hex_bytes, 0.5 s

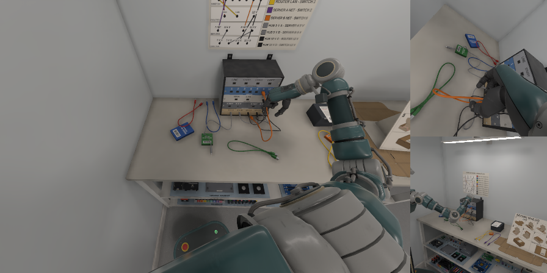R 282 453 442, 0 100 0, -96 0 28, 20, tips 15 22 124, 15 71 125, 7 43 74, -10 40 66, -21 39 59. Base. Camera 633, 0 82 58, 100 0 0

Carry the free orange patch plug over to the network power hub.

7FD7EA9C2800800800CA5800800800800800800800800800800800800800800800800800800
